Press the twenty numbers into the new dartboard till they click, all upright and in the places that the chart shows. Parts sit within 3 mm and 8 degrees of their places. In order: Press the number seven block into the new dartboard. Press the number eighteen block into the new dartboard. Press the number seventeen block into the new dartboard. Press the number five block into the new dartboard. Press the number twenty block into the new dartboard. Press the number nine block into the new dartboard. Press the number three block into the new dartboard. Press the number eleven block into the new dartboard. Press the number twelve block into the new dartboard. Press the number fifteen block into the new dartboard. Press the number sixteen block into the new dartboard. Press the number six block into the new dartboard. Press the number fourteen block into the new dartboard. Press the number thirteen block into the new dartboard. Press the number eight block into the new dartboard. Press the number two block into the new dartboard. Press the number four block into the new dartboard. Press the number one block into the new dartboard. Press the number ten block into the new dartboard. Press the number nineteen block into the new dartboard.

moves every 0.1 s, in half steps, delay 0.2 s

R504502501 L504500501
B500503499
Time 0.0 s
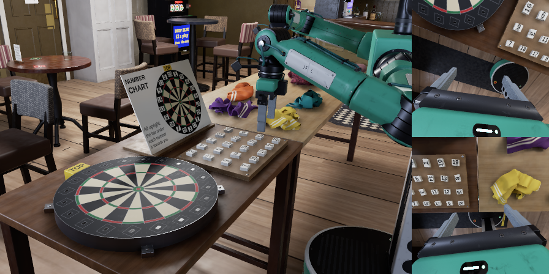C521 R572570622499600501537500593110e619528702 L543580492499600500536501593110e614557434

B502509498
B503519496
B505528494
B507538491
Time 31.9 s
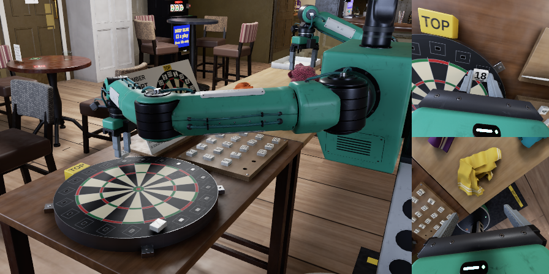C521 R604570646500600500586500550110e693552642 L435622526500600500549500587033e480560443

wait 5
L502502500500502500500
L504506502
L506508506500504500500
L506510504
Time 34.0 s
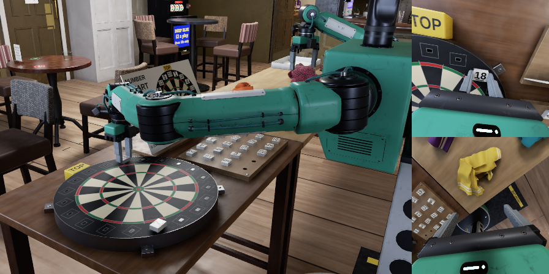C521 R605570646499600500586501550110e693551642 L436626528500600500551500586033e480562444

hold
hold
hold
hold
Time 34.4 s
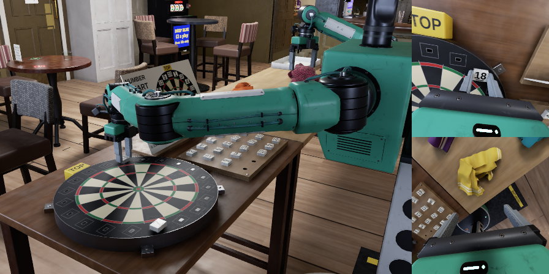C521 R604571646500600500586500550110e693551642 L436626528500600500551500586033e480562444

L502498500
L502496500
L502494500
hold
hold
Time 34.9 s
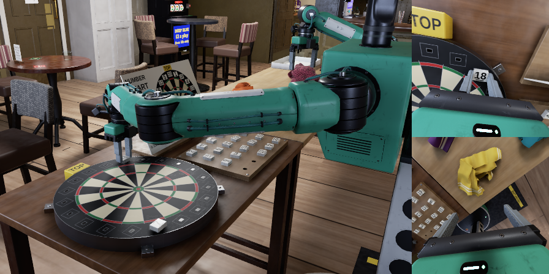C521 R604571646500600500586500550110e693551642 L436626528500600500551500586033e480562444

L504500498
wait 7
L504500496500500500513
hold
hold
hold
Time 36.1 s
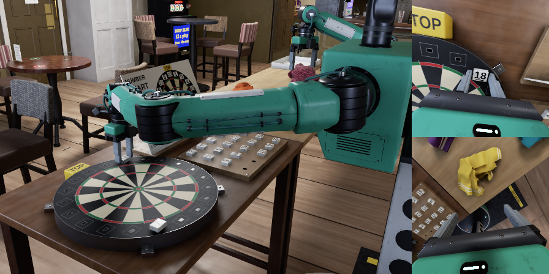C521 R604571646500600500586500550110e694551642 L436626528500600500551500586046e480562444

L500496498
L500476500
L506456502
L534456506
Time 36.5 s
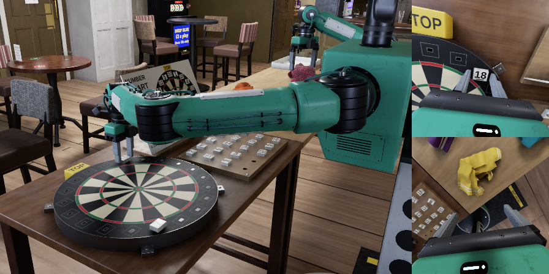C521 R604571646500600500586500550110e694551642 L436624528500600500551500586046e480561444

L564470512
L588484518
L604492522500498500500e500502510
L614498524e500504516
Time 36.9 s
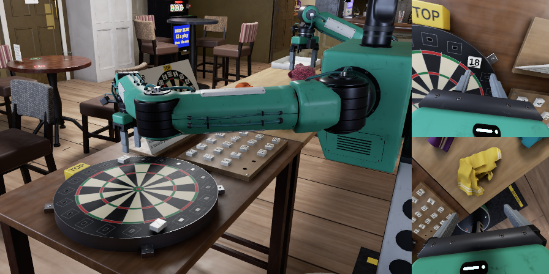C521 R604571646500600500586500550110e694551642 L447617531500600500551500586046e480558442

L614500526500498498500e498504524
Re478498512 L614502526500498498500
L614502526
L614496526500498500500
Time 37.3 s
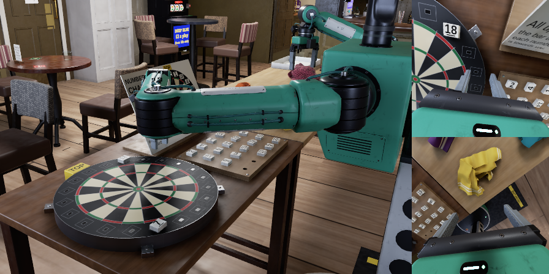C521 R604571646500600500586500550110e693552643 L470617536500600500550500587046e480558443

L614504524
L614502526502498498500
L614502526502498498500
L612500524
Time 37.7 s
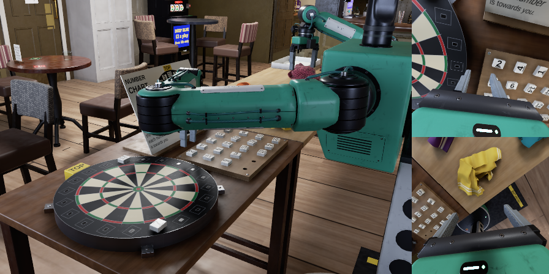C521 R604571646500600500586500550110e693551642 L493617543499600500549500587046e480558450

L612500524500498500500
L614500526
L614502526500498498500
L614502526500498498500e518510582
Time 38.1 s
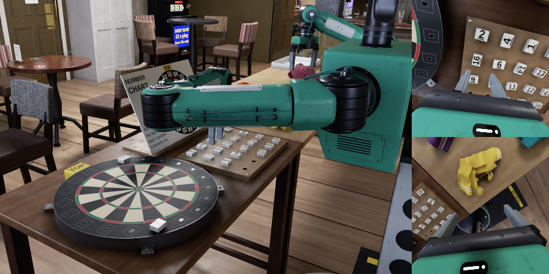C521 R604571646500600500586500550110e693551642 L517617548499600500547500588046e481560463

L612502524e522506584
L612504524500498500500
L604510522
L586518518
